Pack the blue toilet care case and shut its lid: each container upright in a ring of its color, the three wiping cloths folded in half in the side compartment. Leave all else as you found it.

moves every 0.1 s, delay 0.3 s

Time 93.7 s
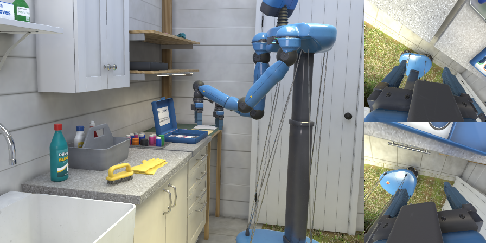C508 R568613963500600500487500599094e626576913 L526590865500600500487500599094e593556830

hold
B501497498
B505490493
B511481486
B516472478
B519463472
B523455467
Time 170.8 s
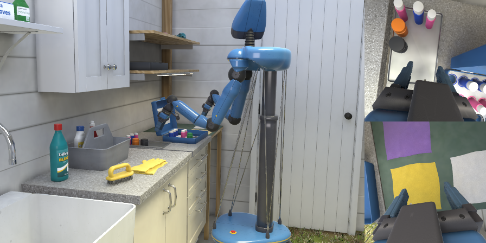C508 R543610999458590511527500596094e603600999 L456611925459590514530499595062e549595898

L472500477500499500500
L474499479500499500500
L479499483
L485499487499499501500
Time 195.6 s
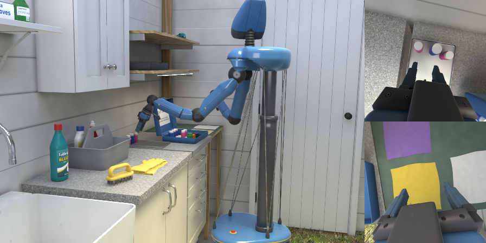C508 R542610999458590511527500596094e603600999 L422611917458590512527500596040e523576898

L478499497500498501500
L486506499
L495516500
L500522501
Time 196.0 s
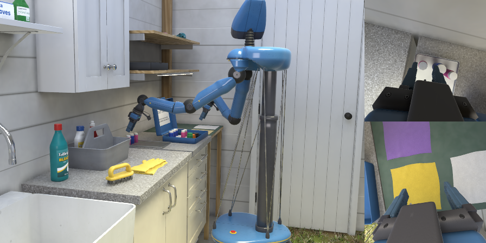C508 R542610999458590511527500596094e603600999 L408611915458590510523500597040e512563898

L501522501
L500518501
L500514500
L501509500
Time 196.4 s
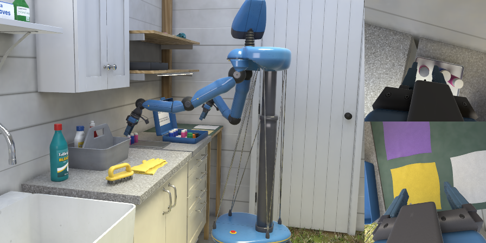C508 R543610999458590511527500596094e603600999 L407619916457590510522500597040e511561899

L501505500
hold
L500500500
L500500500500499500485
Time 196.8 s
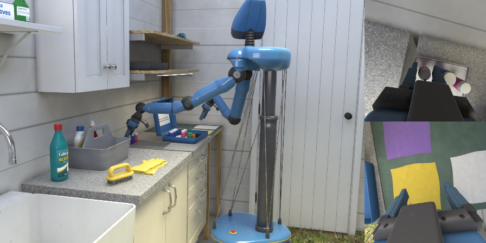C508 R542610999458590511527500596094e603600999 L407624916457590510522500597040e511560899

hold
hold
hold
hold
hold
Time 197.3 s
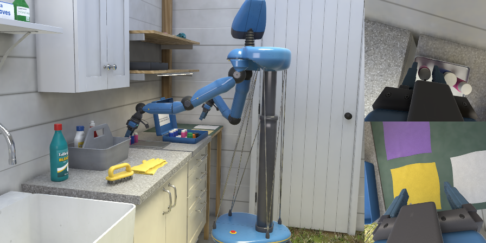C508 R542610999458590511527500596094e603600999 L407624916457590510521500598040e510560899

hold
L500499500500500500494
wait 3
L502492500
L506484500
L516483500
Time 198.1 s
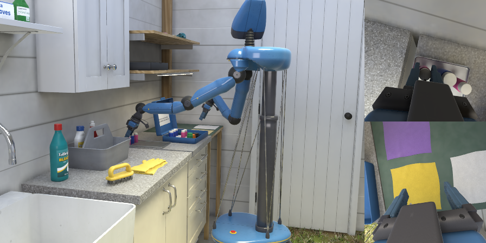C508 R542610999458590511527500596094e603600999 L407624916457590510522500598029e510560899

L526485500
L535488499
L540490499
L542492500
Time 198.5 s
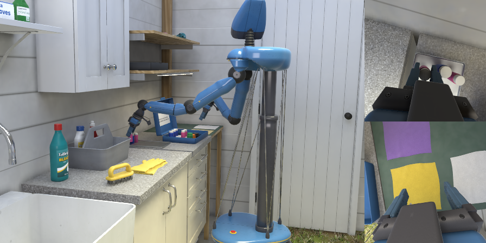C508 R542610999458590511527500596094e603600999 L413617916457590510522500598029e518570898

L541492500
L541493503
L540495507
L540497509
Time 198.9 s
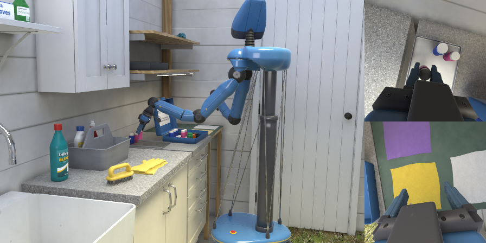C508 R543610999458590511527500596094e603600999 L431613915457590510521500598029e532585897

L540498511
L540498512
L540498512
L540498512
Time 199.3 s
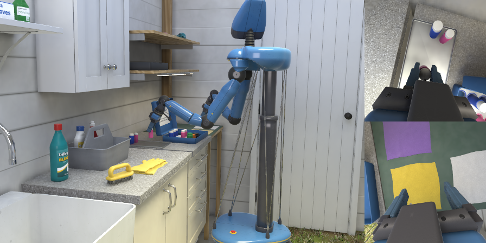C508 R542610999458590511527500596094e603600999 L449611918457590510522500598029e545593897

L539497513
L538498517
L536499520
L534500523
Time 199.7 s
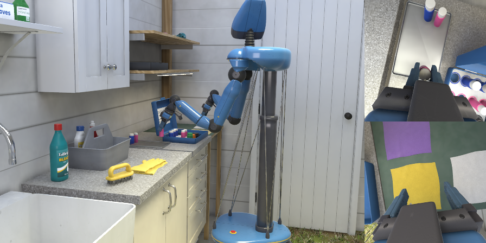C508 R542610999458590511527500596094e603600999 L467610923457590510521500598029e558598897

L533500525
L531500527500501500500
L528500529500502500500
L521501533500503499500
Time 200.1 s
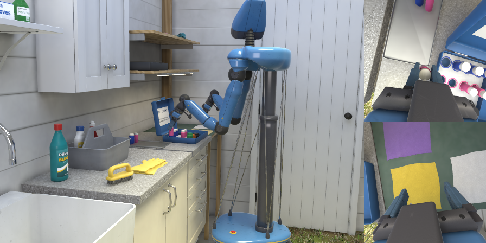C508 R543610999458590511527500596094e603600999 L485609934457590509522500598029e567601898

L515501537500505499500
L511501537500505500500
L509502533500505500500
L507501526500504500500
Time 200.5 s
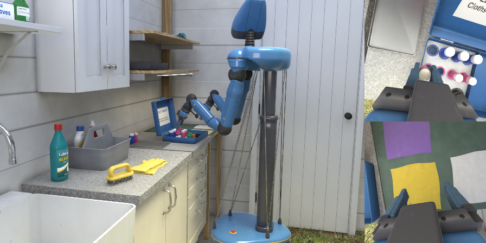C508 R543610999458590511527500596094e603600999 L493610947458590511526500597029e570601901

L505501517501503500500
L503508508
L501515502
L500515500500500500500
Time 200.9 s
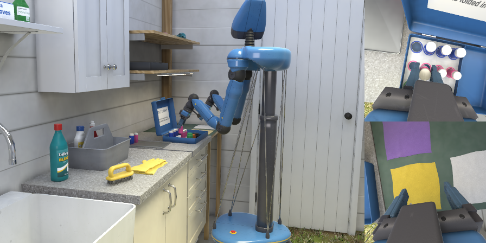C508 R542610999458590511527500596094e603600999 L496611959458590513532501595029e570601905

L500511500
L500507500
L500505500
hold
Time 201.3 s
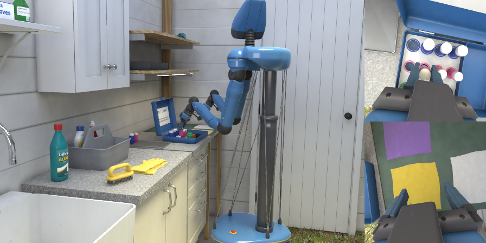C508 R542610999458590511527500596094e603600999 L497617960459590514532500595029e572601903

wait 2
L501500500
L500502501
L500503501
L500504500
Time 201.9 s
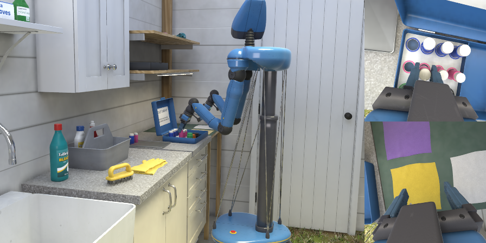C508 R542610999458590511527500596094e603600999 L497618960459590514532500595029e572602902

L500505500
L500505500
L501505500
L501505500
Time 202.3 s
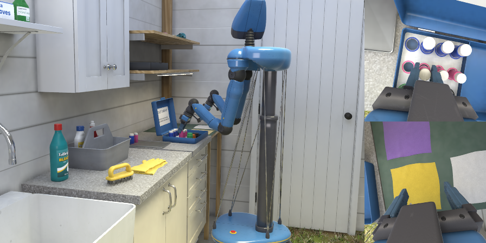C508 R543610999458590511527500596094e603600999 L496620960459590514532500595029e573602902

L500505500
L500504500
L500504499
L500505499
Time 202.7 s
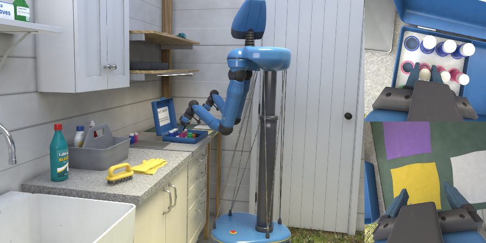C508 R542610999458590511527500596094e603600999 L497622960458590514532500595029e574602901

L500505500
hold
L500500500
hold
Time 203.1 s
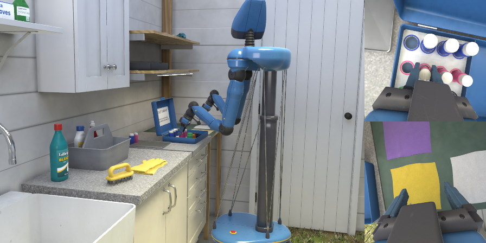C508 R543610999458590511527500596094e603600999 L496624960459590514532500595029e574602901

hold
hold
hold
hold
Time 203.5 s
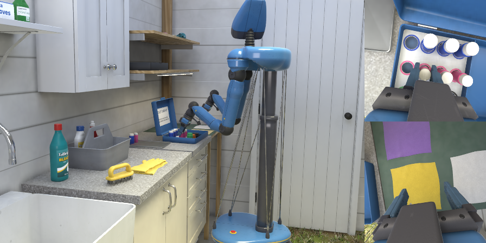C508 R542610999458590511527500596094e603600999 L496624960459590514532500595029e574602901

L500500500500500500510
L501500500500500500506
hold
hold
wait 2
